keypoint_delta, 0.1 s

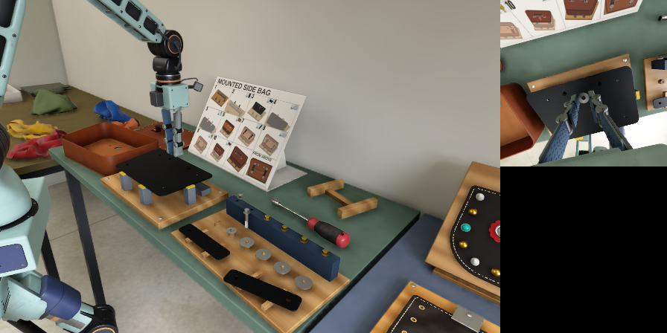R -210 350 893, 1 100 0, 70 -1 -71, 24. Base. Camera 477, 1 41 91, 100 -2 0

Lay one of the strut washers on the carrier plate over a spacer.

R480499531502500498496500504 B500500500
